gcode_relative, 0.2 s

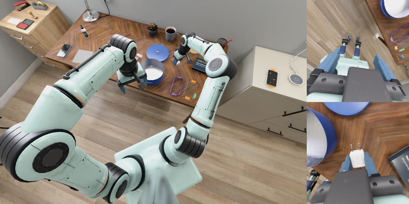R 478 -431 119, 17 4 -98, 21 -98 0, 35. L 292 -56 340, 0 0 -100, 0 -100 0, 94. Camera 6 -23 835, 33 -15 -93, -42 -91 0

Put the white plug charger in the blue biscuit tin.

T1 G91 G1 X3.3 Y11.6 Z1.1 A0.0 B0.0 C0.5 S25.3
